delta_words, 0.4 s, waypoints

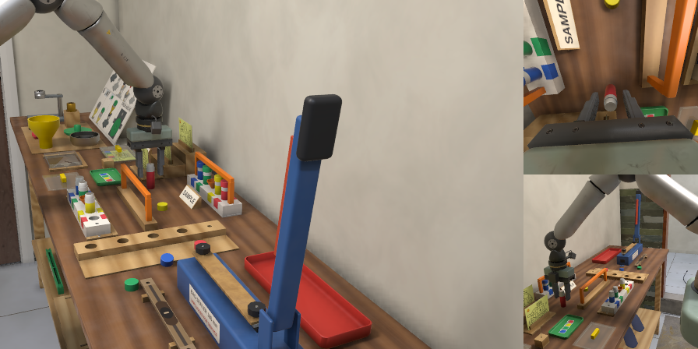R -278 489 1392, 0 100 0, -89 0 -46, 44. Base. Camera 537, 2 33 94, 100 -5 0

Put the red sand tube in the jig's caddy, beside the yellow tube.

R right 0 tipaway 0 close 26
